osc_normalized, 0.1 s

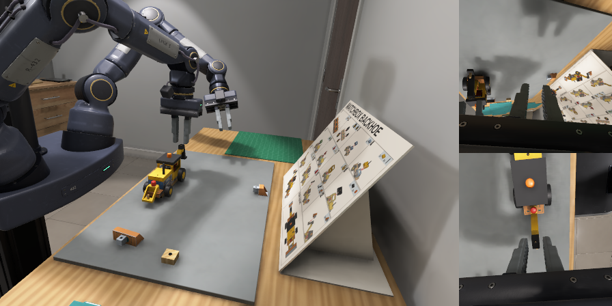R 401 110 117, 0 -4 -100, -100 0 0, 22. L 504 241 136, 33 -63 -70, 94 25 23, 19. Base. Camera 686 -622 369, -17 92 -35, 98 21 7

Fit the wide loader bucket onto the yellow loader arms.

[0.010, -0.094, 0.042, 0.000, 0.000, 0.000, -0.12, 0.000, 0.000, 0.000, 0.000, 0.000, 0.000, 0.65, 0.000, 0.000, 0.000]
